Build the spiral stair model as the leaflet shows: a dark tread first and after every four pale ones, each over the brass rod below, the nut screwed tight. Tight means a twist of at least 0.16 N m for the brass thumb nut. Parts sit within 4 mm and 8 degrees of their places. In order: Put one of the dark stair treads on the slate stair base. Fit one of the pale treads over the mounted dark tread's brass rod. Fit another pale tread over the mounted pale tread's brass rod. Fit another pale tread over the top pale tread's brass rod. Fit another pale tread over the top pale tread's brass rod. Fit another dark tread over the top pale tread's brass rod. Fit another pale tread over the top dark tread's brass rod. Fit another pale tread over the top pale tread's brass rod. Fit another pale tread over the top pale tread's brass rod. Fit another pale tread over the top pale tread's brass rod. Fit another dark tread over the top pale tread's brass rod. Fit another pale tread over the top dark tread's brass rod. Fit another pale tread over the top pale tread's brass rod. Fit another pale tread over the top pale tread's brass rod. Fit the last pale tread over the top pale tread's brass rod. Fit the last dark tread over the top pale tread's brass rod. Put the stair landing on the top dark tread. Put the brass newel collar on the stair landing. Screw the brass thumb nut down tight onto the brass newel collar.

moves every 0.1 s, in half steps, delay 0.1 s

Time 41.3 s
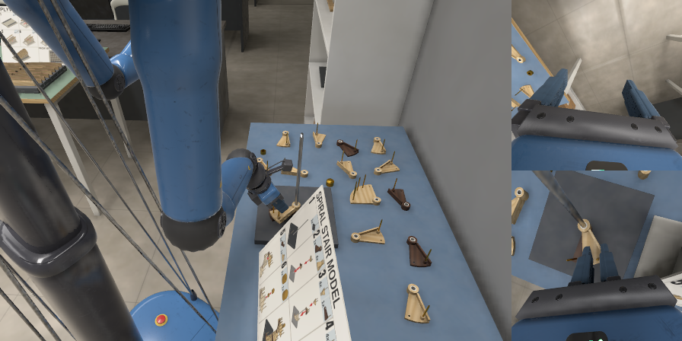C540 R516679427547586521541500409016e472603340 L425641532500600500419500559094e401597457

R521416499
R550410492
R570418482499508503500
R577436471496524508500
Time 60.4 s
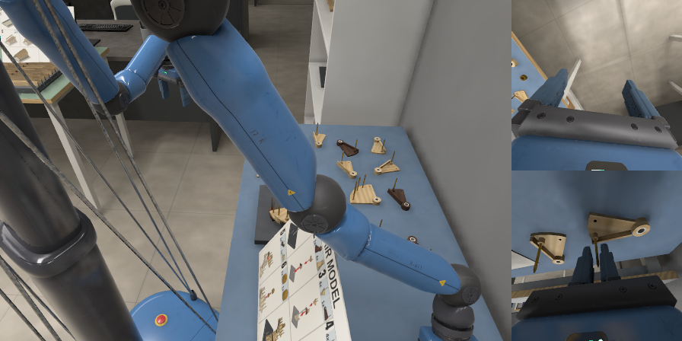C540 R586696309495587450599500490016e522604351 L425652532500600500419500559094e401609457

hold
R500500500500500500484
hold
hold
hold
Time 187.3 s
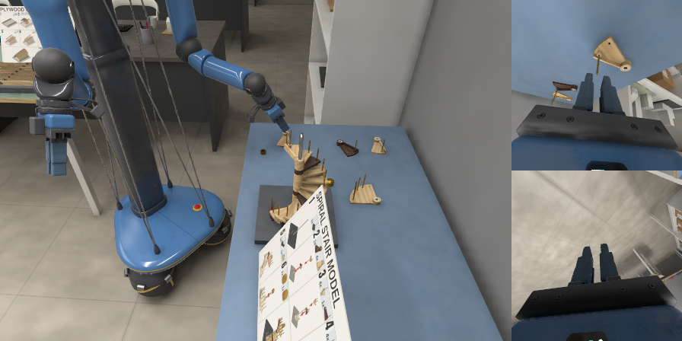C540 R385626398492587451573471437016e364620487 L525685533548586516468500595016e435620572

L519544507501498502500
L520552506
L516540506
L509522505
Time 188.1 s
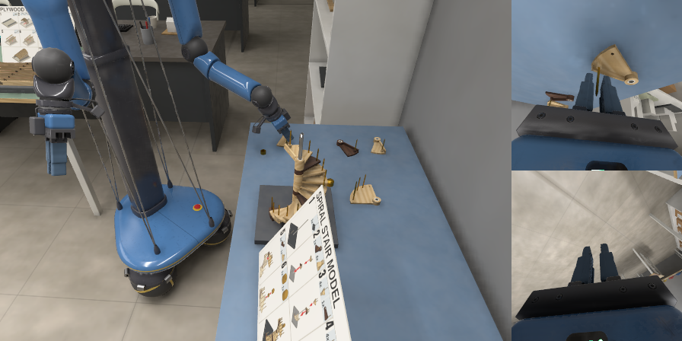C540 R385626398492587451573471437016e364620487 L530696535547587517467500594016e441619569

L500500500500500500484
hold
hold
hold
L500496500
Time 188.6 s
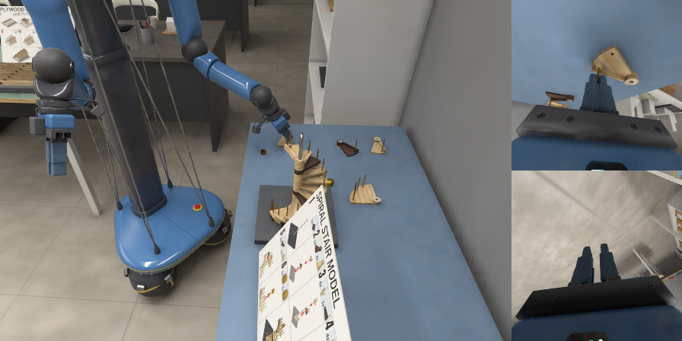C540 R385626398492587451573471437016e364620487 L530696535547587517467499594003e441619569

L500484500
L500468500
L500444500
L500426500
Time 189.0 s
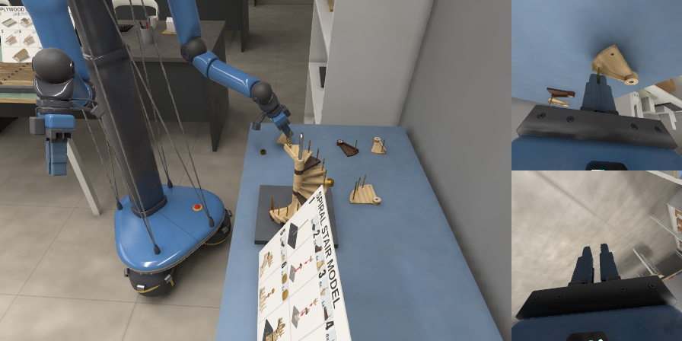C540 R385626398491587451573471437016e364620487 L530687534547587517467500594003e439620570

L501436502
L499458503500500500500
L500478500
hold
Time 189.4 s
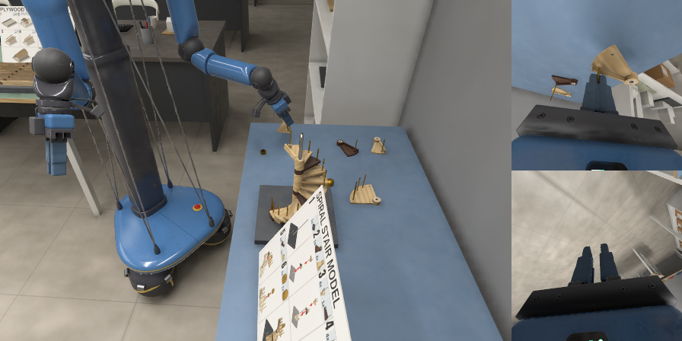C540 R385626398492587451573471437016e364620487 L530679535547587516467500594003e437620571

hold
hold
L501490493500512500500
L500476485500528500500
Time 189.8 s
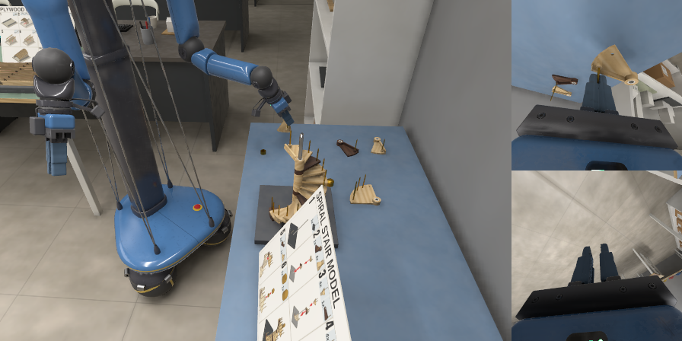C540 R385626398491587451573471437016e364620487 L530678534548587515471500596003e437620571

L499458470500542500500
L497446455500554500500
L493440446500560500500
L493438442499560498500
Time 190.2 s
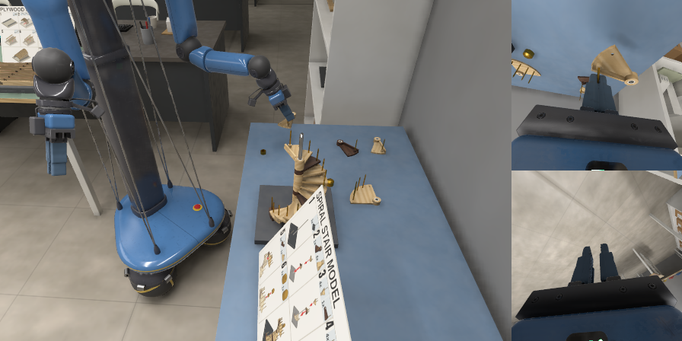C540 R385626398492587451573471437016e364620487 L529667525550587496509500600003e435620573

L492438438499558498500
L488436435500558500500
L486438434500558500500
L485440432498556501500
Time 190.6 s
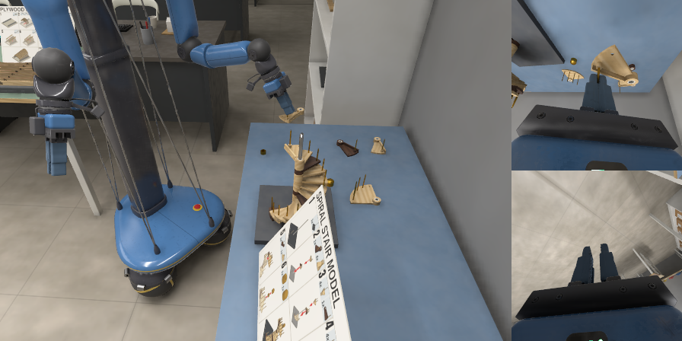C540 R385626398491587451573471437016e364620487 L527653511544586474552499586003e438620571

L484440430498556501500
L481442429500556500500
L479444428500556500500
L478446427501556502500
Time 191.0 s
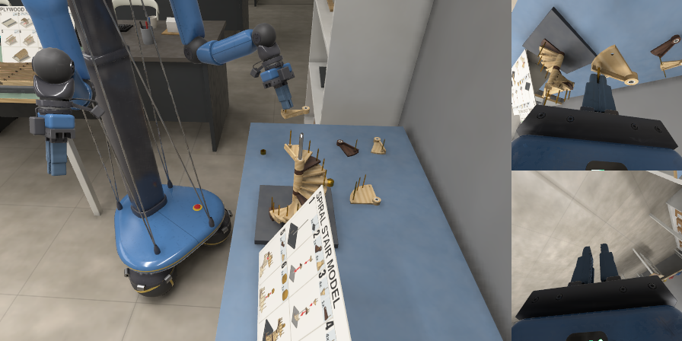C540 R385626398491587451573471437016e364620487 L522640495529586458583500556003e446618564

L478448427501556502500
L476448427500556500500
L476448427500556500500
L475450426500556500500
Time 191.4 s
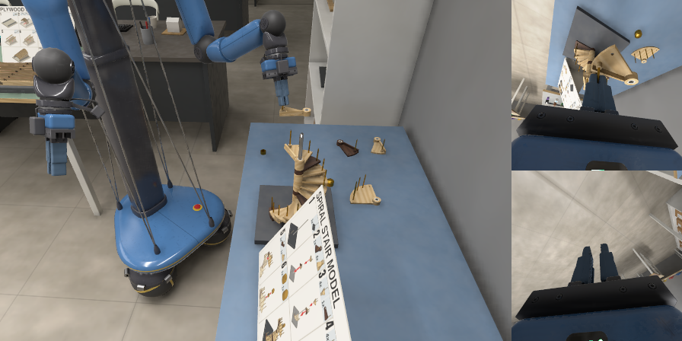C540 R385626398491587451573471437016e364620487 L517628478508586450599500516003e458613553

L473454426500554500500
L474456428500556500500
L475458430498558501500
L475464435498556501500
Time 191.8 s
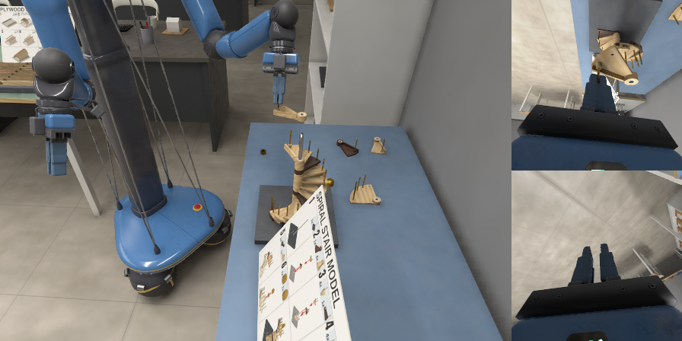C540 R385626398491587451573471437016e364620487 L511618462486586452596500472003e468604540

L482474451500544500500
L489484470500530500500
L496494486500516500500
L499498498
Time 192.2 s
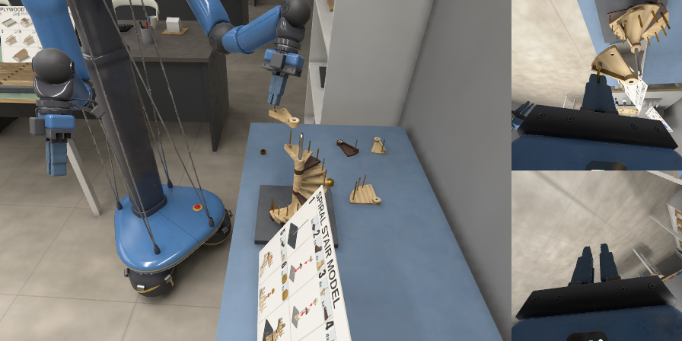C540 R385626398491587451573472437016e364620487 L509615454474586457586500449003e473597532

hold
hold
hold
hold
L511500491
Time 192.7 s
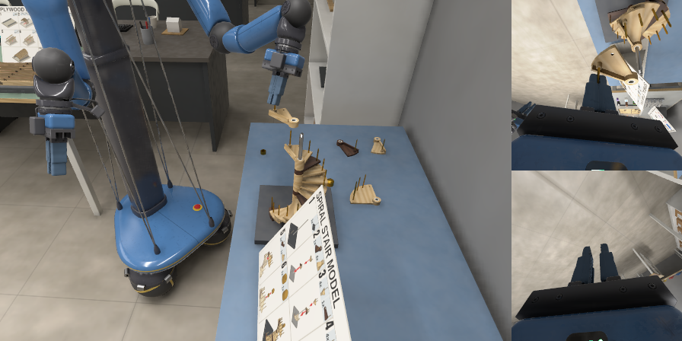C540 R385626398492587451573471437016e364620487 L509615454474586457586500449003e473597532

L520500482
L521502479
L519506483
L512506488
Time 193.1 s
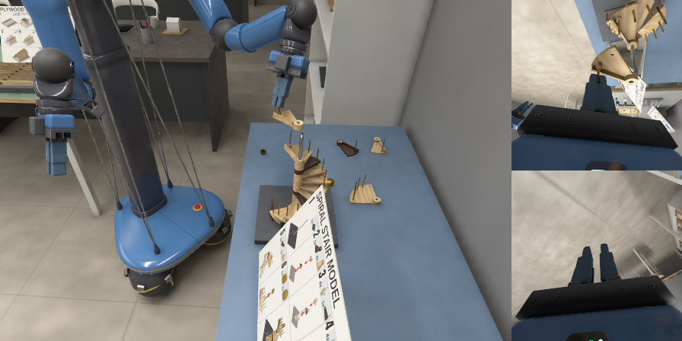C540 R385626398492587451573471437016e364620487 L513616451474586457586500449003e476593529

L506506495
L502508499
L500510500
L500514500
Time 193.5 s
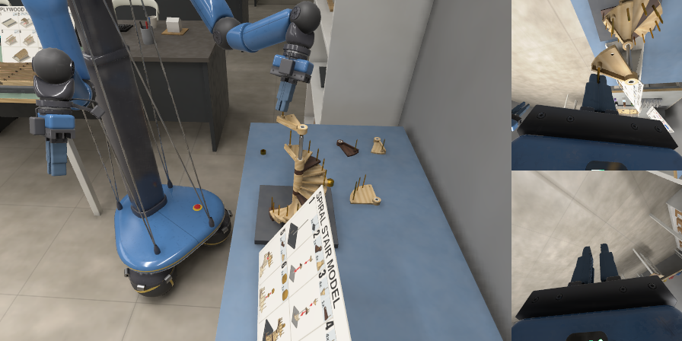C540 R385626398492587451573471437016e364620487 L514618449474586457586500449003e476593529

L500514500
L500508500
hold
hold
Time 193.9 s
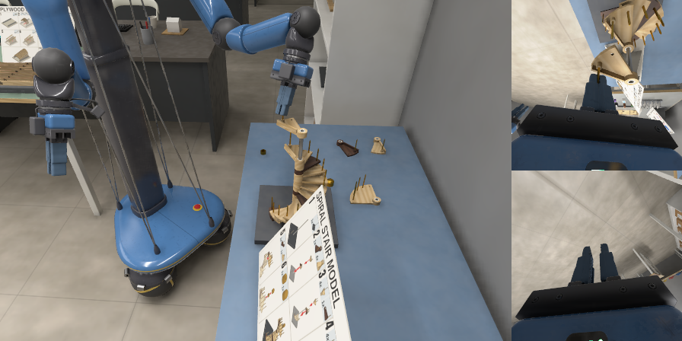C540 R385626398492587451573471437016e364620487 L514620449474586457586500449003e476593529

hold
hold
L498500501
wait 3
L500510500
L500522500
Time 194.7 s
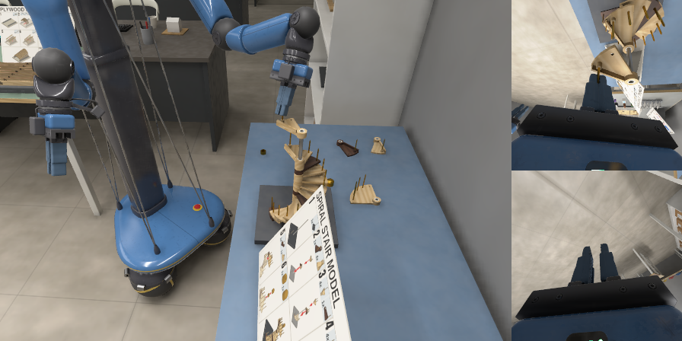C540 R385626398492587451573471437016e364620487 L514621449474587457586500449003e476593529

L498524501
L500522500
L500520500
L500520500
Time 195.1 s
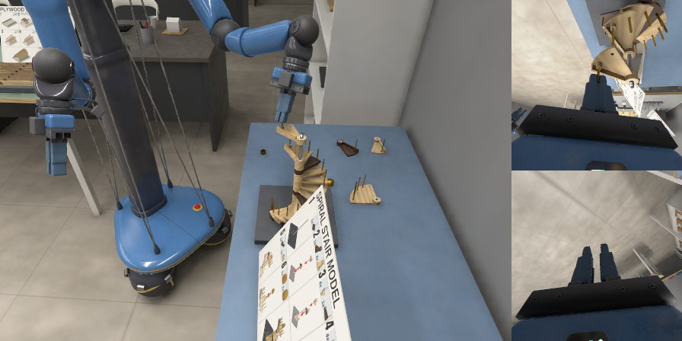C540 R385626398492587451573471437016e364620487 L514626449474586457586500449003e475594530

L498530501
L498540501
L500544500
L501540502
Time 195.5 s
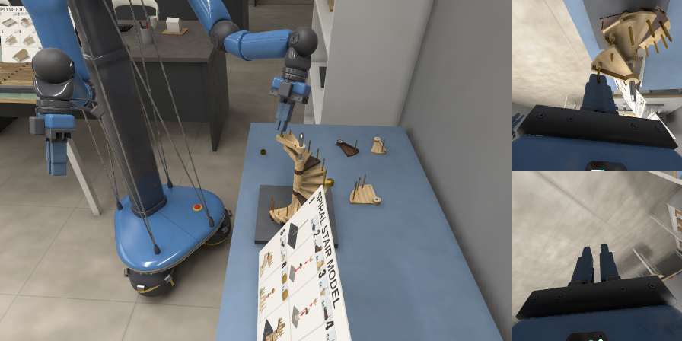C540 R385626398492587451573471437016e364620487 L514634449474586457586500449003e474596531

L501528502
L500516500
L500506500
hold
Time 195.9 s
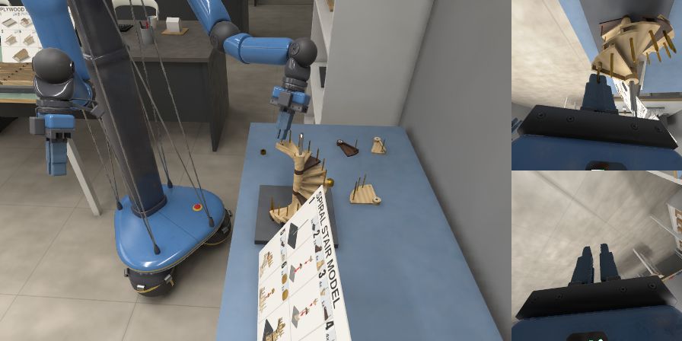C540 R385626398492587451573471437016e364620487 L514639449474586457586500449003e474596532

L498500501
hold
hold
hold
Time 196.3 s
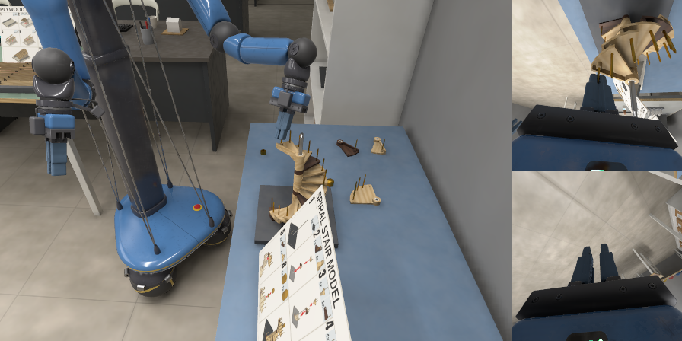C540 R385626398492587451573471437016e364620487 L514639449475586457586500449003e473596532

hold
L500500500500500500513
hold
hold
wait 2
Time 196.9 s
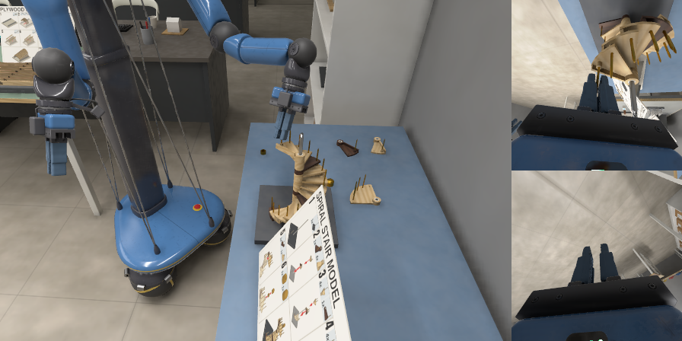C540 R385626398492587451573471437016e364620487 L514639449475586457586500449016e473596532

hold
L500488500
L501468502
L501448502500498500500
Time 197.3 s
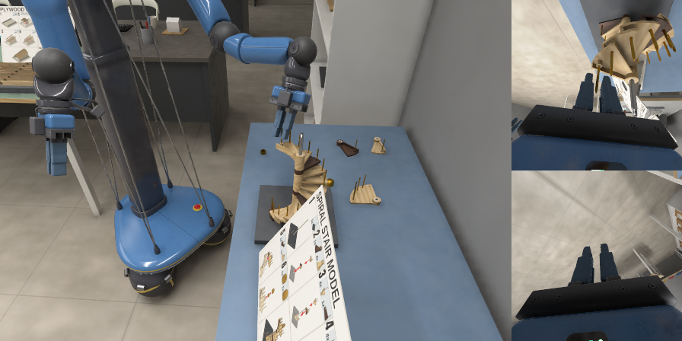C540 R385626398491587451573471437016e364620487 L514636449475586457586500449016e474596532

L501434502500496500500
L511450515500482500500
L529490540500458500500
L541524562501446502500
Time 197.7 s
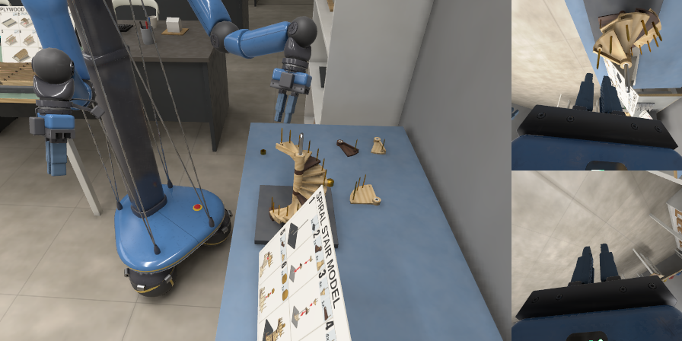C540 R385626398492587451573471437016e364620487 L517627453482587453593499464016e473599535

L547540575501446502500
L550544581500448500500
L548546582500450500500
L546546582500452500500
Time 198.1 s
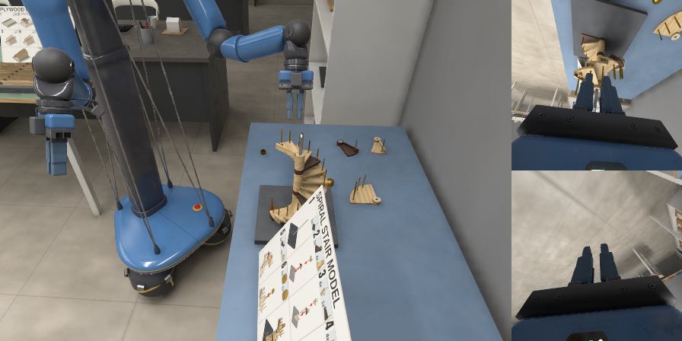C540 R385625398492587451573471437016e364620487 L528636471502586450600500504016e466608548

L545546585500452500500
L544546588502452499500
L542546588502452499500
L540544589500454500500
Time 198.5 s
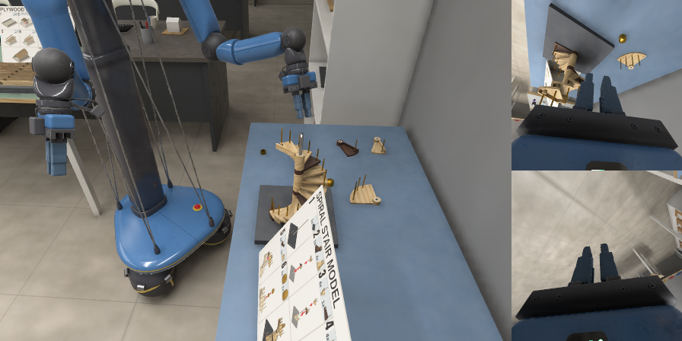C540 R385626398492587451573471437016e364620487 L539648493522587455590501544016e460614558

L539544590500454500500
L539544592502452499500
L537544591502452499500
L535544592499452498500
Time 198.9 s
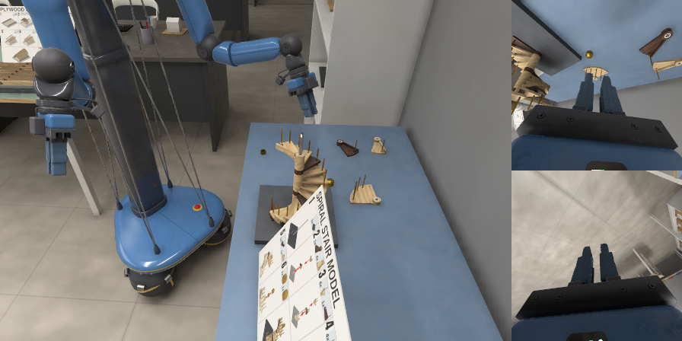C540 R385626398492587451573471437016e364620487 L546656511535587464571501570016e454616565

L534542594499452498500
L529540594502452499500
L528540595503450501500
L524534581500454500500
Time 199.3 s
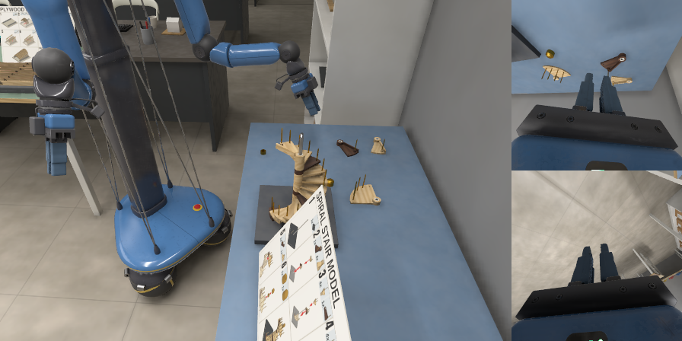C540 R385626398492587451573471437016e364620487 L553666532546587480540500592016e451618569

L514524560500466500500
L508514536502480499500
L502506514
L499500503
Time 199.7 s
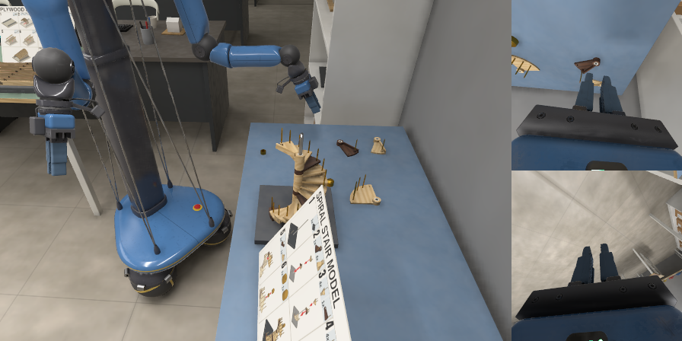C540 R385626398492587451573471437016e364620487 L556670541549587488524500597016e450618570

hold
hold
B501500500
L500500500 B504499500
B509499500
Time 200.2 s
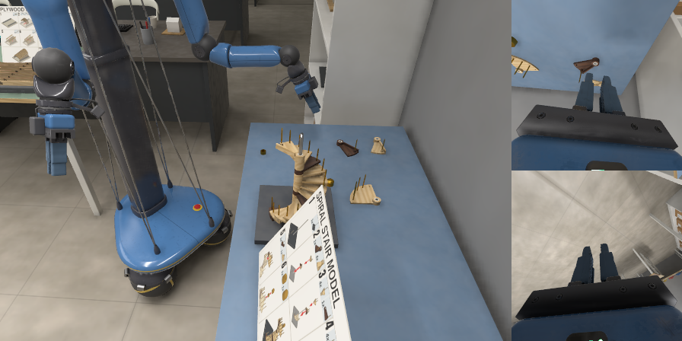C540 R386625398492587451573471437016e364620487 L556669541549587488524500597016e451618570

B514498500
B517497500
B521497501
B525497501
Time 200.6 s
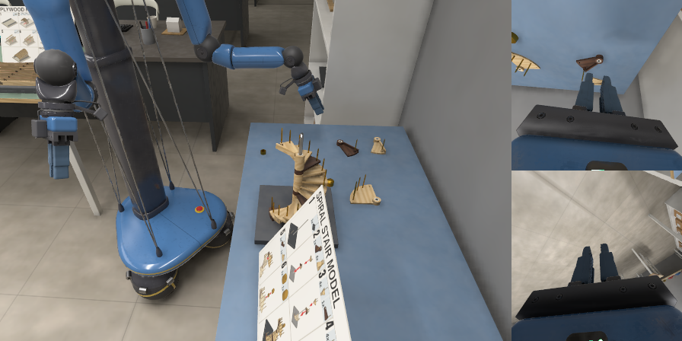C540 R390625393492587451573471437016e370620481 L560669536549587488524500597016e456618564

B528496500
B531495500
B533495501
B535495501
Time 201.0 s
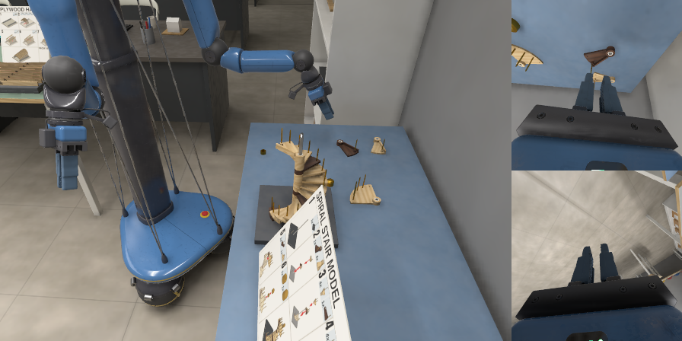C540 R399625383492587451573471438016e379620471 L569669526549587488524500597016e465618554

B537495500
B539494500
B539494501
B538494501
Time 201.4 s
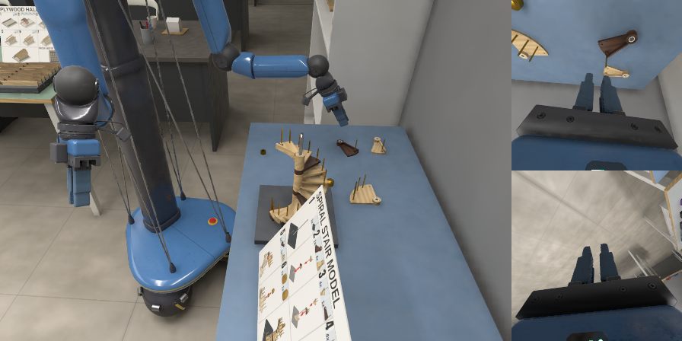C540 R411625370492587451573471438016e390620458 L580669514549587488524500597016e476618541

B538495500
B536495500
B535495501
B533495501
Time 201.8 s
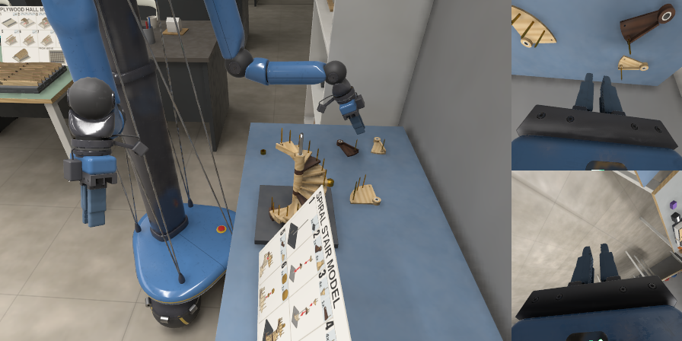C540 R422626358492587451573472438016e402620446 L591669501549587488524500597016e487618529

B531495500
B527496500
B524496501
B520497501
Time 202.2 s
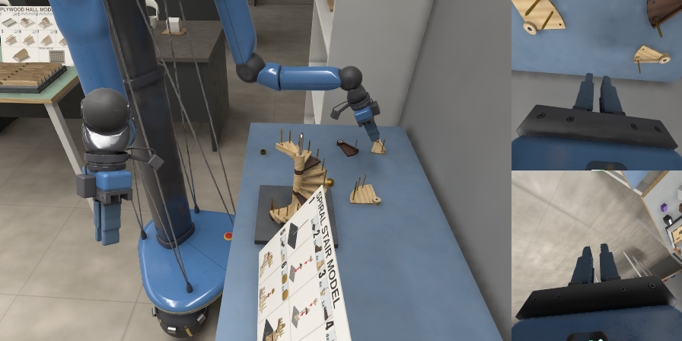C540 R431626348492587451573472438016e410620436 L600670492549587489523500597016e496618520

B517498500
B513499500
B508499500
hold
